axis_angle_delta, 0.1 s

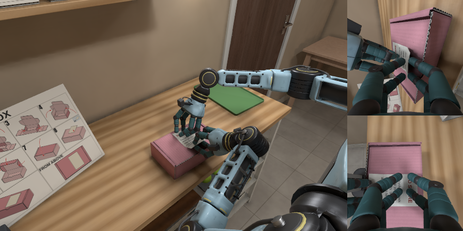R 565 1 94, 0 50 -87, 100 -1 0, 9, tips 19 -13 131, 19 13 131, -19 10 130, -19 -13 131. L 484 -10 97, 81 6 -58, -58 -1 -81, 5, tips 19 14 131, 19 -7 129, -19 -6 129, -19 13 131. Base. Camera 93 423 659, 62 -49 -61, -62 -78 1

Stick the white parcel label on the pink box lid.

right position: 0.0 0.0 -1.1; rotation: 0.76 -0.63 0.17 0.3; gripper: 1.0; thumb: 0.0 0.0 -0.1; index: 0.0 0.1 0.0; middle: 0.0 1.0 0.3; ring: 0.0 0.0 0.1
left position: -1.4 -0.1 0.3; rotation: -0.32 0.91 -0.27 0.2; gripper: 0.8; thumb: 0.0 0.0 -0.1; index: 0.0 -0.3 0.1; middle: 0.0 -0.3 0.1; ring: 0.0 -0.2 -0.2
base: 0.0 0.0 0.0
